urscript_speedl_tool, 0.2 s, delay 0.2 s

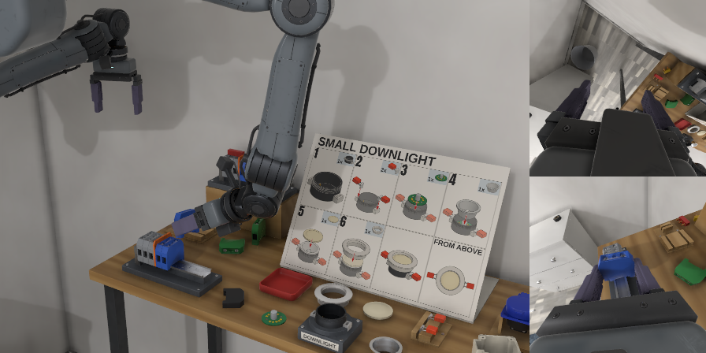R -154 582 1242, -73 51 46, 59 13 79, 55. L -367 439 1623, 0 100 0, 98 0 -20, 94. Base. Camera 707, 0 36 93, 100 0 0

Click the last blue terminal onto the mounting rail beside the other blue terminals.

speedl(in_tool([-0.083, -0.012, 0.062, 0.04, 0.15, -0.14]), a=5) # right
rq_move(132) # right
speedl(in_tool([0.000, 0.000, 0.000, 0.00, 0.00, 0.00]), a=5) # left
rq_move(0) # left
set_base([0.000, 0.000, 0.00])
